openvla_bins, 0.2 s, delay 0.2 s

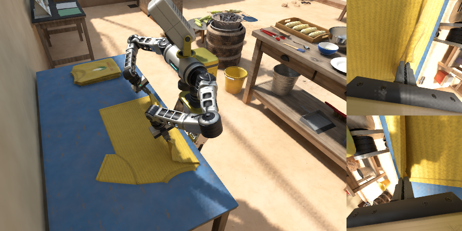R -169 -157 1630, 50 48 72, -75 66 9, 3. L -29 119 1235, 29 62 72, 85 -51 10, 3. Base. Camera 1795, 0 -76 -65

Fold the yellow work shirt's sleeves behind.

127 131 130 128 129 127 1 124 136 133 133 134 121 1 128 128 128
